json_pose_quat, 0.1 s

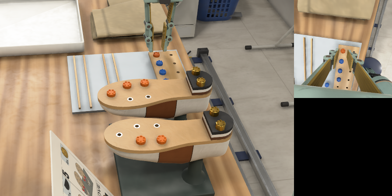R 503 -473 927, 0 0 -100, -100 0 0, 33. Base. Camera 818 810 1737, -17 -77 -62, -98 18 5
{"arm": {"position": [0.503, -0.473, 0.927], "rotation": [0.001, -0.706, 0.709, 0.000], "gripper": 0.033}, "base": [0.000, 0.000, 0.000]}

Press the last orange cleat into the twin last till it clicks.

{"arm": {"position": [0.503, -0.473, 0.912], "rotation": [0.001, -0.705, 0.709, 0.000]}}
